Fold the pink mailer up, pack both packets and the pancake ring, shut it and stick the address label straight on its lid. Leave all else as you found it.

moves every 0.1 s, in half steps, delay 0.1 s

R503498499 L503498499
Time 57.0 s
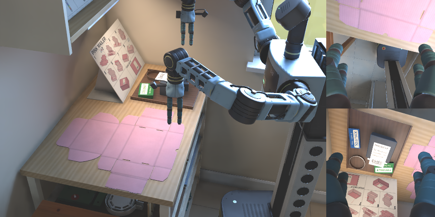C535 R531689663500600500499500400112t519434631i519566631m481566631r481434631e601648692 L515712545500600500501500600112t519566631i519434631m481434631r481566631e570669492

R503494499 L503494499
R503482499e497482498 L503482499e499484502
R503464499e497464498 L503464499e499466502
R503444499e497448498 L503444499e498448503
R504430498e496440495 L503432499e500440504
R504434498e496440495 L503434499e498440503
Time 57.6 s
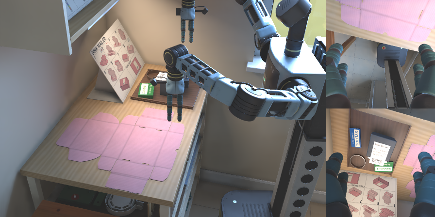C535 R531685663500600500499500400112t519434631i519566631m481566631r481434631e601644692 L515708545500600500501500600112t519566631i519434631m481434631r481566631e570665492

R503436499e496440495 L503436499e498442503
R503440499e497442498 L501440498e498444503
R501442498e497442498 L501442498e499444502
R503450499e497444501 L503450499e497446501
R503464499e496456502 L504464498e498456499
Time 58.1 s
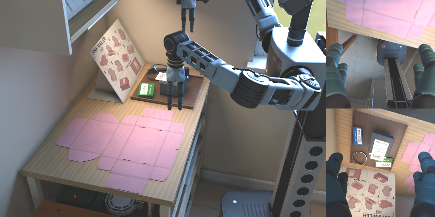C535 R531672663500600500499500400112t519434631i519566631m481566631r481434631e601632691 L515695545500600500501500600112t519566631i519434631m481434631r481566631e570653493

hold
hold
hold
hold
hold
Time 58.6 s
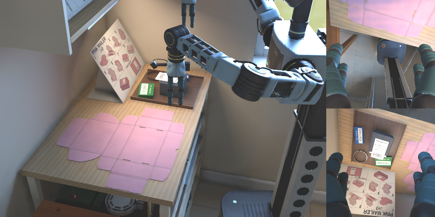C535 R531668663500600500499500400112t519434631i519566631m481566631r481434631e601627692 L515691545500600500501500600112t519566631i519434631m481434631r481566631e570648492

hold
L503498499 B501502499
B505510495
B510521489
B515531484
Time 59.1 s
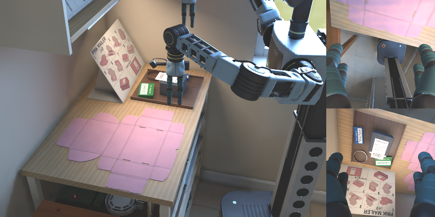C535 R531668662500600499497499400112t519434631i519566631m481566631r481434631e600627688 L513690544500600499502501600112t519566631i519434631m481434631r481566631e567648489

B520540480
B524548475
B527554472
B529557470
B530558469
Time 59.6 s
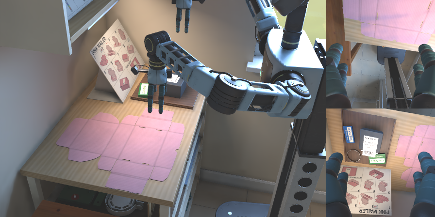C535 R524668645500600500488500401112t519434631i519566631m481566631r481434631e596627666 L495691529500600500512500599112t519566631i519434631m481434631r481566631e544648471

B530558469
B528556471
B526551474
B522545477
B518537481
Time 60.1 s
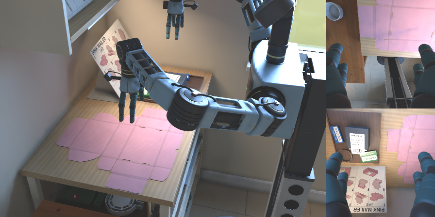C535 R515667630500600500479500402112t519434631i519566631m481566631r481434631e591627646 L476691517500600500521500598112t519566631i519434631m481434631r481566631e522648457

B514528485
B509517491
hold
hold
hold
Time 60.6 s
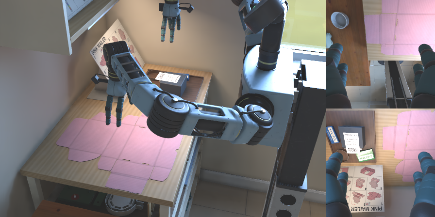C535 R512668625500600500475500403112t519434631i519566631m481566631r481434631e588627636 L468691514500600500525500597112t519566631i519434631m481434631r481566631e509648450

hold
hold
hold
hold
hold
